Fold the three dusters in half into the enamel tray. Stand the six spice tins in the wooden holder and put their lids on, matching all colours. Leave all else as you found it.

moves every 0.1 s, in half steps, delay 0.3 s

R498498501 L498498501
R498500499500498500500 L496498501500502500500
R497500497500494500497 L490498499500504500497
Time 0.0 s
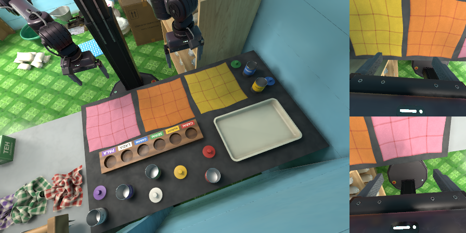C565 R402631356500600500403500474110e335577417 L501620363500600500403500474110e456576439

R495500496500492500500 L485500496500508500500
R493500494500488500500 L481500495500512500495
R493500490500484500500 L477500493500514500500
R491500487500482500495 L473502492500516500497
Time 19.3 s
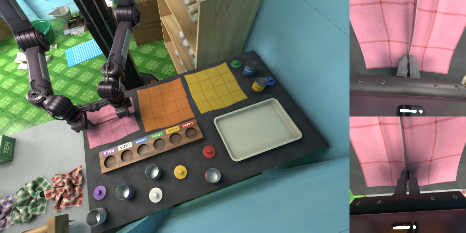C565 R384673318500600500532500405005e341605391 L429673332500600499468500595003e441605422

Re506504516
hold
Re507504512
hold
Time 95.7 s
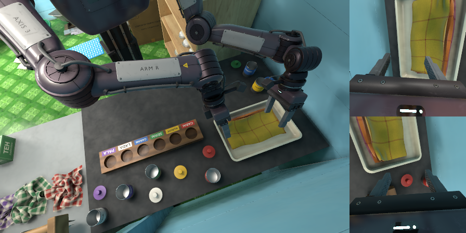C565 R530640293531587461512456411075e440558297 L578640300494589455488544589075e515595376

B500500470
B500500486
hold
hold
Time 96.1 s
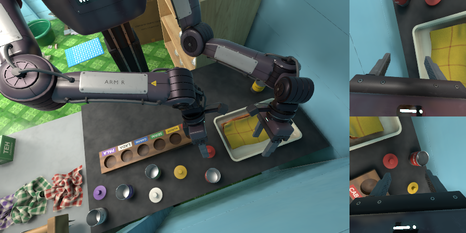C565 R515640281525587457499456410075e426558297 L562640280488589457500543590075e511595365

hold
hold
hold
R490498497501504498500
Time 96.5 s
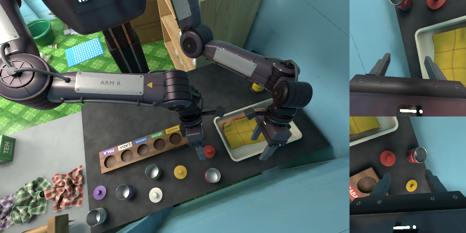C565 R515640281525587457498456410075e425558297 L562640280487589457501544590075e511596364

R483500495503508497500
R474502490505510497500
R466502486507514496500
R459502482508518494500
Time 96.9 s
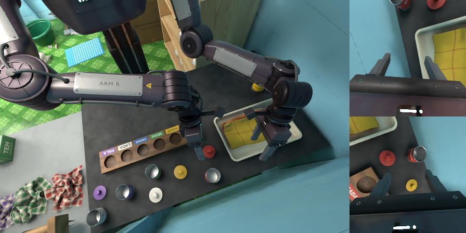C565 R513640280525587457495457410075e424558296 L562640280487589457501544590075e511596364

R454504479510522494500
R448506477510524493500
R444506478510526493500
R444504476512526493500
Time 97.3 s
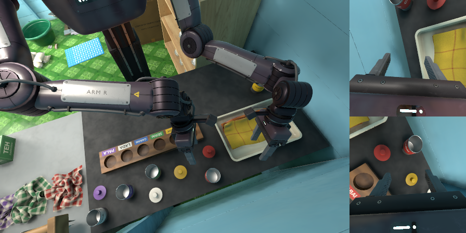C565 R505641276522589460482463409075e416560293 L562640279487589457501544590075e511595364

R444504476512526493500e458502488
R444506476512526493500
R445506474512526493500
R444506476513526491500
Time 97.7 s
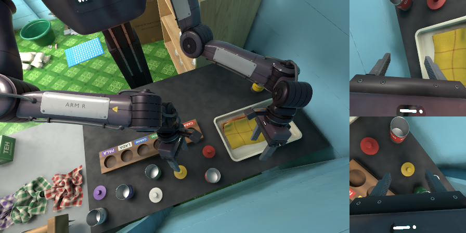C565 R493643270520591463462473412075e406562290 L562640279487589457501544590075e511596364

R444506476510526493500
R444504476510526493500
R444504476512526493500 L499498504
R444506476512526493500
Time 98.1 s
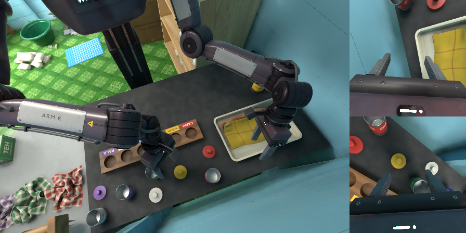C565 R481644264518593468443483419075e395564289 L562640279487589457501544590075e511596364

R446506476510526493500
R444506476510526493500e460498501
R441508473510526494500e462496502
R436512469507526496500e463498504
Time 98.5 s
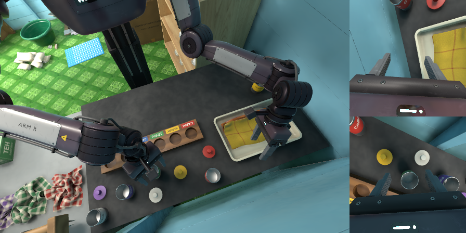C565 R469646259517595473427494431075e384566290 L562640280487589457501544590075e511596365

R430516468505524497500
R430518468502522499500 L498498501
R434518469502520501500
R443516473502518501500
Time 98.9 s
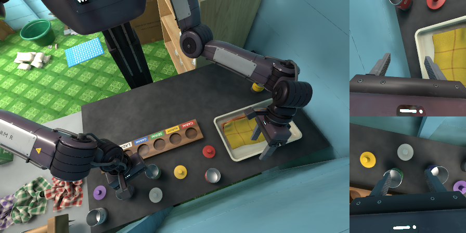C565 R455648252515596475415500447075e374565291 L562640280487589457501544590075e511595365

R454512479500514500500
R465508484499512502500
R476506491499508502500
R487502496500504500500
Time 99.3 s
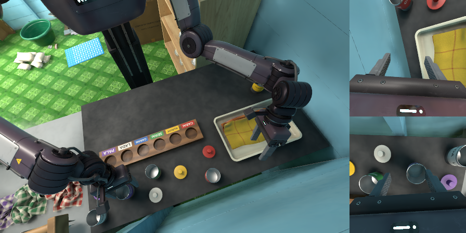C565 R443652245512596475409501459075e368565293 L562640280487589457501544590075e511596365

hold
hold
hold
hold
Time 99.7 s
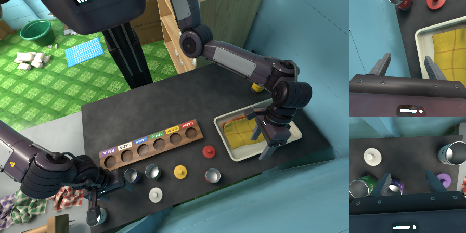C565 R439653244511596474407500463075e367565293 L562640280487589457501544590075e511596365

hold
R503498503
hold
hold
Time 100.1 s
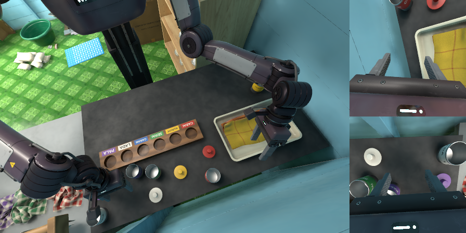C565 R439653244511596474407500463075e367565293 L562640280487589457501544590075e511596365

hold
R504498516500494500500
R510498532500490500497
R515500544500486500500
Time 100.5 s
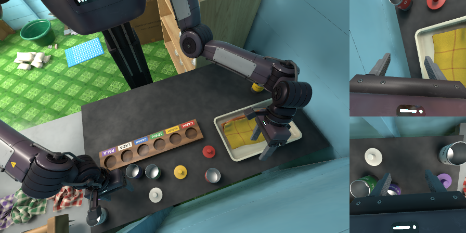C565 R440653244511596474407500463075e367565293 L562640280487589457501544590075e511596365

R519500551500482500500
R520500554500482500500e500500500
R518500553500484500496e502498499
R516498546500486500500
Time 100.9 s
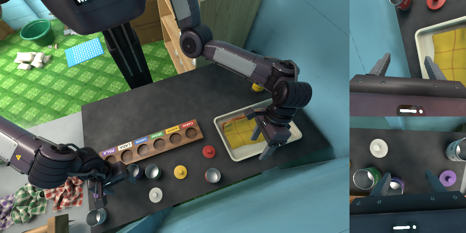C565 R443653252513596476412500453072e365566294 L562640280487589457501544590075e511596365

R512500537500488500500
R507500521500492500500
hold
R499498502
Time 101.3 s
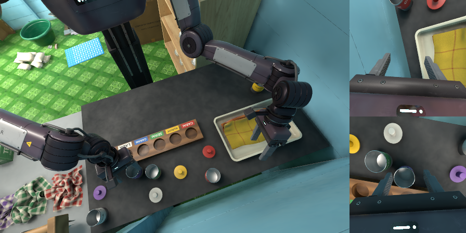C565 R447654262516596477418500443068e365566294 L562640280487589457501544590075e511595365

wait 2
R499506502
R499514502
R499520502
R499524502
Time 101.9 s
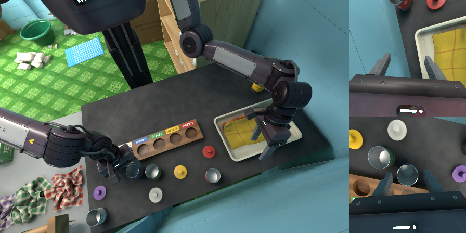C565 R447654263516596477418500442068e365566294 L562640280487589457501544590075e511595365

R499526502
R499526502
R499522502
R499516504
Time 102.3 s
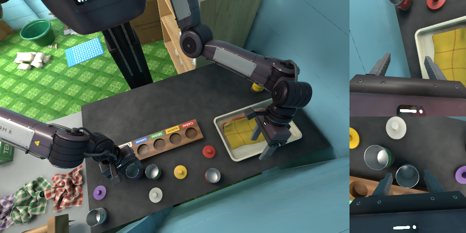C565 R447659263516596477418500442068e366569295 L562640280487589457501544590075e511595365

R499508502
hold
hold
R499498502500500500476
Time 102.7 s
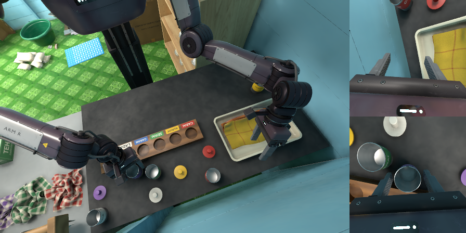C565 R447664263516596477418500442068e367570295 L562640280487589457501544590075e511595365

hold
hold
hold
hold
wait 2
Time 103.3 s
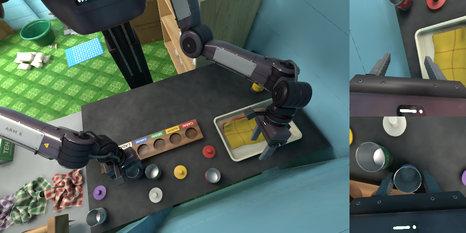C565 R447664263516596477418500442052e367570295 L562640280487589457501544590075e511595365

hold
R499490502500500500490
R499478502
R498466501
R498458501
R495454503500502500500
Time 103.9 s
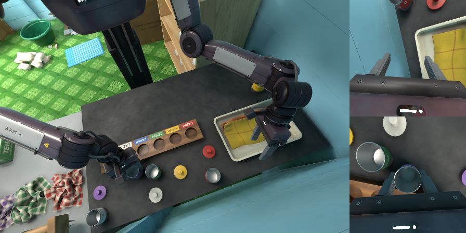C565 R447662263516596478418500442051e367570295 L562640280487589457501544590075e511595365

R488458507
R472474511500504500500
R458490517500506500500e469486506
R451498519500508500500
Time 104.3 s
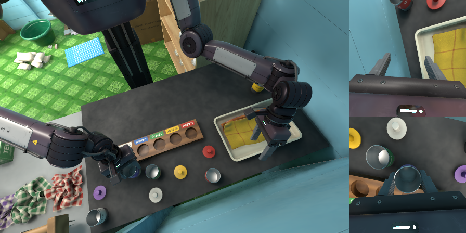C565 R447653263516596477418500443051e364567295 L562640280487589457501544590075e511595365

R448500521500508500500
R446502522500508500500
R446502522500508500500
R448500521500508500500
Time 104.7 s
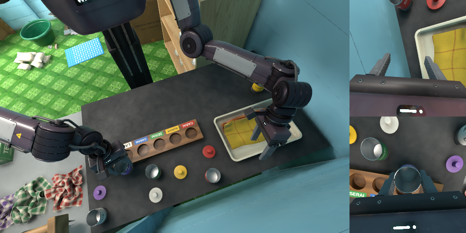C565 R438651266515596476415500447051e355564297 L562640280487589457501544590075e511596365

R450500521500508500500
R456504517500506500500
R463508514500504500500
R476510510500504500500
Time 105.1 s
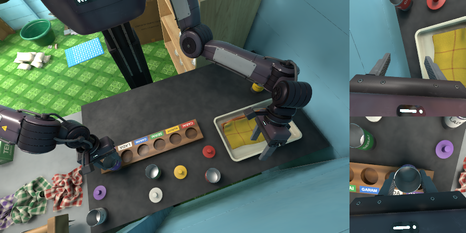C565 R426652271513596476412500453051e345561302 L562640280487589457501544590075e511595364

R490512506
hold
hold
R501498502
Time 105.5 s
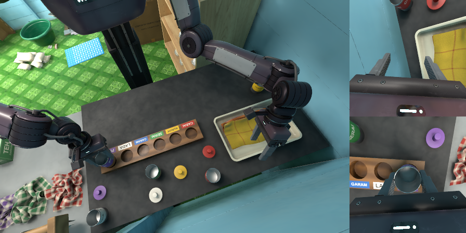C565 R419654273512596475410500456051e341560305 L562640280487589457501544590075e512595365

hold
hold
hold
R499500502
R499502502
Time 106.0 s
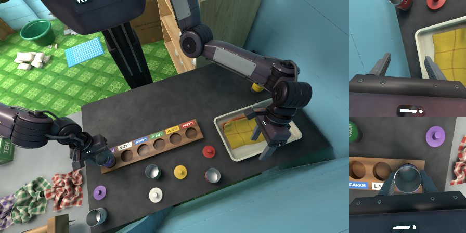C565 R419655273512596475410500456051e341560305 L562640280487589457501544590075e511595365

R499504502
R499506502
R499506502
R499508502
R499510502
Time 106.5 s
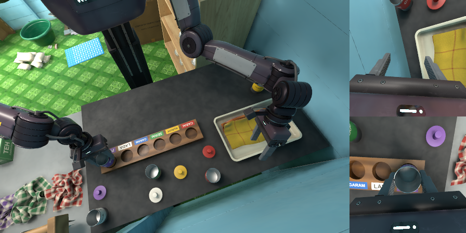C565 R419656273512596475410500456051e341560305 L562640280487589457501544590075e511595365

R499512502
R499512502
R499512502
R499510502
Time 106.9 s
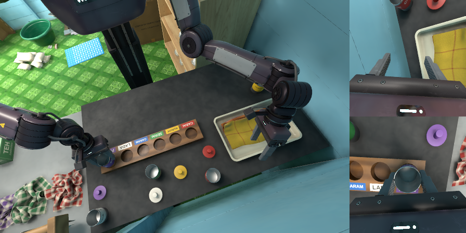C565 R419658273512596475410500456051e342561305 L562640280487589457501544590075e511595365

R501508502
R501506502
R499504504
hold
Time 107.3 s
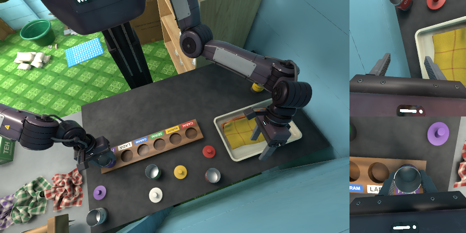C565 R419661273512596475410500456051e342562305 L562640280487589457501544590075e511595365

hold
R499502502500500500513
R499500502
hold
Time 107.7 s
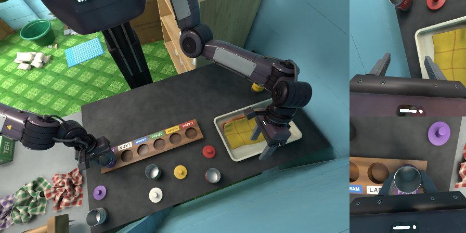C565 R419661273512596475410500456051e342562305 L562640280487589457501544590075e512595365

hold
hold
hold
hold
hold
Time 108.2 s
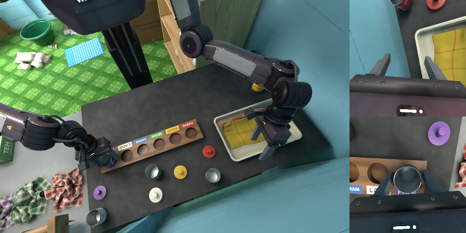C565 R419661273512596475410500456064e342562305 L562640279487589457501544590075e512595365

R499488502
R499478502
R499468502
R499458502500500500503
R499452496498500499500e498480493
R498456487496502499505
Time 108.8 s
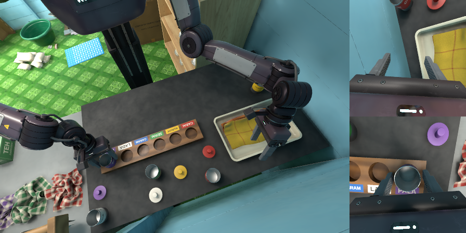C565 R419658273512596475410500456064e341561306 L562640279487589457501544590075e511595365

R494468469490504497500
R493482452487506494503
R491492443485508494500
R490494441483508493500
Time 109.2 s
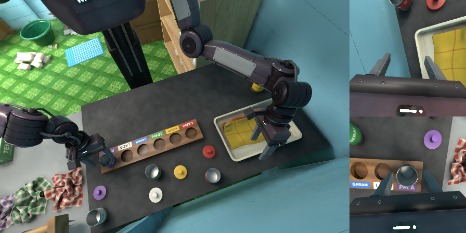C565 R419649271513595473410500456069e339557305 L562640280487589457501544590075e511596364

R490494439481508493500
R492496440481508493500
R492502441483508493500
R494506442483508493503
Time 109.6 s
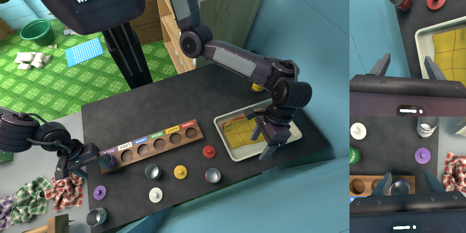C565 R417647258516591461408499462072e337556307 L562640279487589457501544590075e511596364

R497510443481508493500
R497512443481508495500
R496512449483508495500e517512490
R497508458487506496500
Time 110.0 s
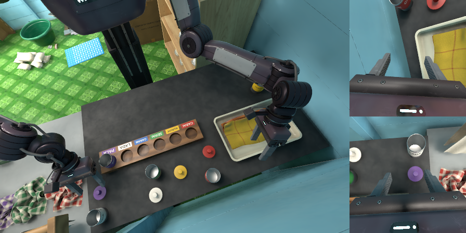C565 R415648244517584449405500468072e338558307 L562640280487589457501544590075e511596364

R499504468488504497500
R497504480492504498500
R500500492
R500498500498500499500
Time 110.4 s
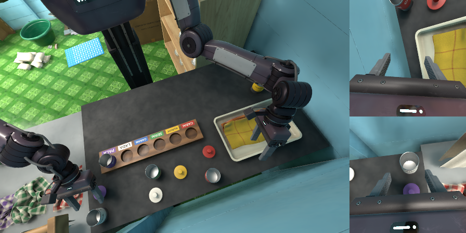C565 R414651233517577438404499473075e340560306 L562640279487589457501544590075e512595365

hold
hold
R502502499
R504508495500500500497
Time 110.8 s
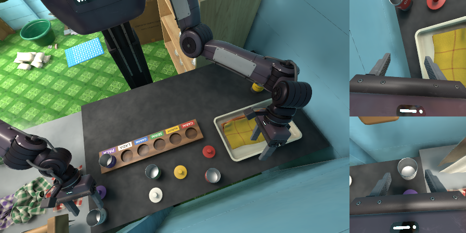C565 R414651231517575436403499474075e341560306 L562640280487589457501544590075e512595365

R505514491
R504518487
R506518487
R504518487
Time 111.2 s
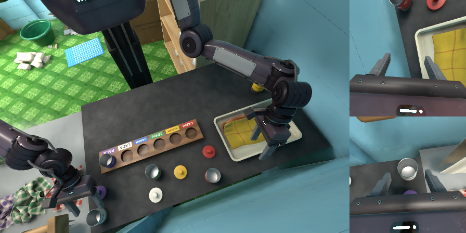C565 R415653229517575436403500474075e342562305 L562640280487589457501544590075e512595365

R504518487501500498500
R504518487
R506518487
R506518487
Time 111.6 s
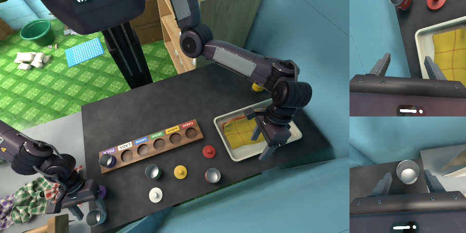C565 R415658226517575436403500474072e346565304 L562640279487589457501544590075e512595365

R505514491
R502508494
R501502498
hold
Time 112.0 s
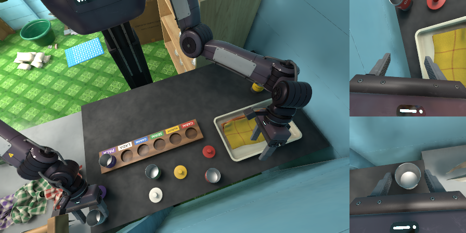C565 R417662222518575437403501474072e349567303 L562640279487589457501544590075e512595365

R499498502
R499498502500500500472
hold
hold
hold
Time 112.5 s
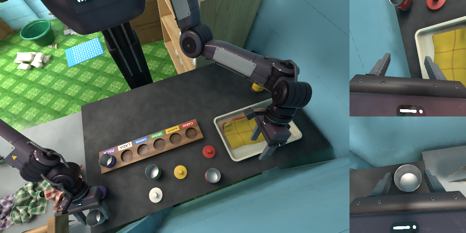C565 R417663222518575437404501474072e350568303 L562640280487589457501544590075e511595365

hold
hold
hold
hold
hold
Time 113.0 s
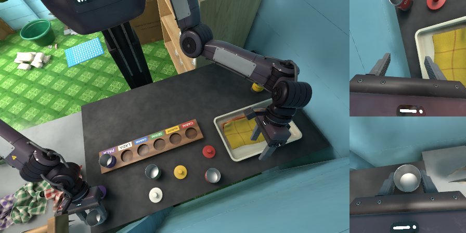C565 R417663222518575437404501474051e350568303 L562640280487589457501544590075e511595365

R499498502500500500490
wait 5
R501490504
R500482506
R501472513498500501500
R501468519
R502462530500498500500
R506462539500496500500e479476502
